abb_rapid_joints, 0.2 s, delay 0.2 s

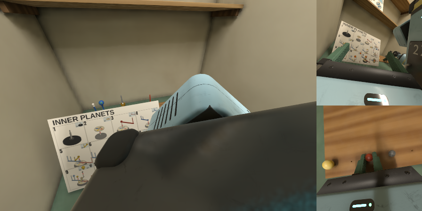R joints -30 -6 77 127 -132 59 3, -4 -639 29, 30 -57 -76, -88 -48 2, 20. L joints 3 -2 -11 131 -85 70 -64, 290 -2 181, 15 -94 29, -98 -10 18, 110. Torso joints 427. Base. Head -80 37. Camera 119 -86 551, 14 -79 -60, -98 -18 0
T_ROB_R: MoveAbsJ [-29.7,-5.8,76.7,126.6,-132.0,58.7,3.4], vmax, fine, tool0;
T_ROB_R: g_MoveTo 20.0;
T_ROB_L: MoveAbsJ [2.6,-2.2,-10.6,131.5,-85.1,69.5,-63.6], vmax, fine, tool0;
T_ROB_L: g_MoveTo 110.0;
Set_torso [427.4];
Set_base [0.0,0.0,0.0];
Set_head [-79.6,36.5];

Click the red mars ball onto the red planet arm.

T_ROB_R: MoveAbsJ [-30.9,-5.2,78.1,128.1,-130.6,60.3,4.6], vmax, fine, tool0;
T_ROB_R: g_MoveTo 0.3;
